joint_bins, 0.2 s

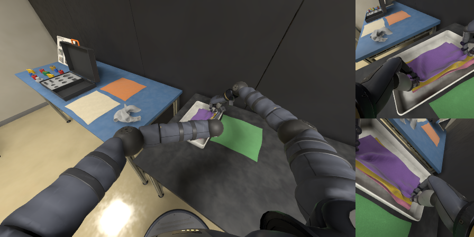R joints 65 41 -61 54 90 -62 -51, 674 -335 43, 2 -10 -99, 62 78 -7, 0, tips 15 44 125, 18 57 126, 6 45 63, -10 43 56, -22 42 51. L joints 69 -16 -94 68 32 -92 137, 530 -196 42, 21 -33 -92, -74 -67 7, 0, tips 12 -37 125, 19 -48 125, 6 -45 63, -10 -43 56, -22 -42 51. Torso joints 688. Base. Head -8 46. Camera 130 -12 580, 69 -10 -72, -14 -99 0

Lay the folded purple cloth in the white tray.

128 128 128 127 128 128 128 0 128 128 128 128 128 128 128 128 128 128 128 128 128 128 128 128 128 128 128 128 128 128 0 128 128 128 128 128 128 128 128 128 128 128 128 128 128 128 128 128 128 128 128 128
